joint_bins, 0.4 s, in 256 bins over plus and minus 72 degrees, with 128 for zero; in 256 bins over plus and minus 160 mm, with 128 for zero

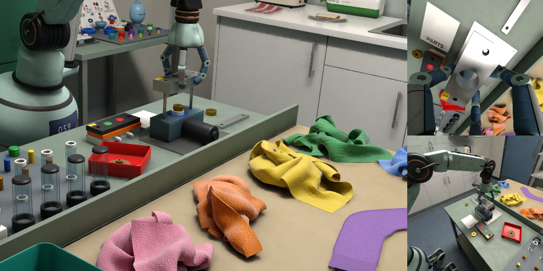R joints 18 25 69 3 75 -8, 534 -168 155, 1 -1 -100, 98 -19 1, 61, tips 0 -48 147, 29 18 146, -29 18 146. Torso joints 148. Base. Camera 1167 -1484 570, -37 86 -36, 91 42 6

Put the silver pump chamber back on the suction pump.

128 130 133 128 122 128 82 128 128 128 128 128 128 128 128 128 128 128 128 128
